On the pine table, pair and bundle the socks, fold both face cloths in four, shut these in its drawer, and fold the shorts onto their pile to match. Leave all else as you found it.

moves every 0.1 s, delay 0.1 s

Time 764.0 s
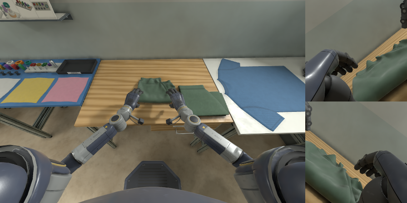C554 R527643358479574564477433570074t515502624i521591626m504592626r487592622l472593608e598617249 L478643358520575563477567429074t515498625i521409626m504409626r487408621l472407608e410621248 E500554

R499512505 L498512506
R499510506 L499510507
R500509507 L500508507
R499507508 L501507508
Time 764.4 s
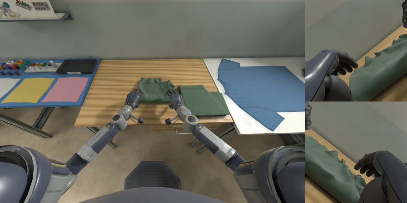C554 R527647360479574564477433570074t515502624i521591626m504592626r487592622l472593608e594619249 L478647361521575563477567429074t515498625i521409626m504409626r487408621l472407608e413623247 E500554

R498506508 L501506508
R499503508 L501503508
R499500508 L502501508
R499500508 L502500508
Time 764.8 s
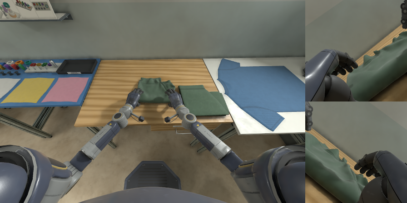C554 R526649364479574564477433570073t515503624i521591626m504592626r487592622l472593608e590622250 L478649365521575563477567429074t515497625i521409626m504409626r487408621l472407608e417625250 E500554

R498500508t500499500 L501500508
R498500509 L501500508
R498500509 L501500508
R498500508 L501500508t500502500
